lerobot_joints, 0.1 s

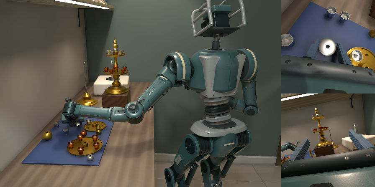R joints 2 24 -53 133 -16 -3 -148, 305 74 212, 46 80 38, 87 -50 1, 110. L joints -36 48 68 63 -83 79 -75, 218 723 25, 74 -12 -67, -15 -99 0, 47. Torso joints 402. Base. Camera -1004 775 577, 90 -32 -31, -33 -94 0
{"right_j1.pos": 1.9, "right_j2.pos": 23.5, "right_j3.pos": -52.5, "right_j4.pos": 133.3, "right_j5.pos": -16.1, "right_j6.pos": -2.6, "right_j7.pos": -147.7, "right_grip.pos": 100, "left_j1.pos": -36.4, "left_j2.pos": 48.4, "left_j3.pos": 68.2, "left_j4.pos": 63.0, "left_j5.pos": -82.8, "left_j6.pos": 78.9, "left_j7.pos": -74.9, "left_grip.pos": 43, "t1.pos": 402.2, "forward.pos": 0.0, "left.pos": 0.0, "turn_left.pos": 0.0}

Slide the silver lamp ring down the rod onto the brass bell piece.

{"right_j1.pos": 1.8, "right_j2.pos": 23.6, "right_j3.pos": -52.5, "right_j4.pos": 133.3, "right_j5.pos": -16.1, "right_j6.pos": -2.6, "right_j7.pos": -147.7, "right_grip.pos": 100, "left_j1.pos": -37.2, "left_j2.pos": 48.7, "left_j3.pos": 69.1, "left_j4.pos": 64.0, "left_j5.pos": -82.7, "left_j6.pos": 79.3, "left_j7.pos": -73.7, "left_grip.pos": 33, "t1.pos": 402.2, "forward.pos": 0.0, "left.pos": 0.0, "turn_left.pos": 0.0}
